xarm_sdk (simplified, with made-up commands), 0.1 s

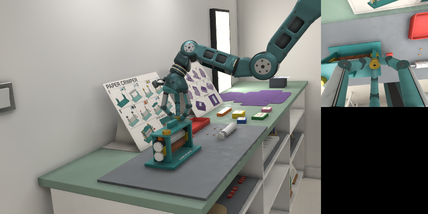R 569 -135 997, -1 -1 -100, -89 -45 1, 22, tips 0 -20 151, 18 10 151, -16 9 151. Base. Camera 560 1089 1277, 6 -98 -19, -100 -4 -7
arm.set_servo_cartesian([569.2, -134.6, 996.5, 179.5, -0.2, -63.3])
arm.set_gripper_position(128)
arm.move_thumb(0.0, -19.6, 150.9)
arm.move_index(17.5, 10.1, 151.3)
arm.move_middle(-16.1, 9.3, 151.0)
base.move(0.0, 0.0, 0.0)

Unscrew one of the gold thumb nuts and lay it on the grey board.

arm.set_servo_cartesian([569.5, -135.5, 997.4, 179.7, 0.2, -34.8])
arm.set_gripper_position(43)
arm.move_thumb(0.0, -12.7, 148.1)
arm.move_index(5.6, 3.2, 145.3)
arm.move_middle(-5.0, 3.3, 145.1)
